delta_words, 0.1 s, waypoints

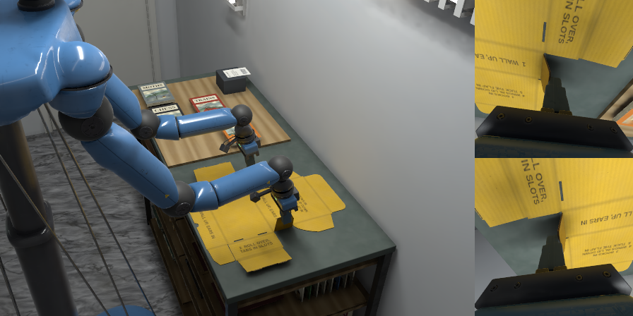R 165 1118 1199, 15 98 9, -36 -3 93, 0. L 58 1117 1474, 17 98 3, -36 3 93, 0. Base. Camera 1189, 0 59 81, 100 -1 0

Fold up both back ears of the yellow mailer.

R left 14 down 2 away 38 tipaway 5 tipleft 2 L right 16 down 4 near 38 tipnear 5 tipright 2 open 1 B500500500
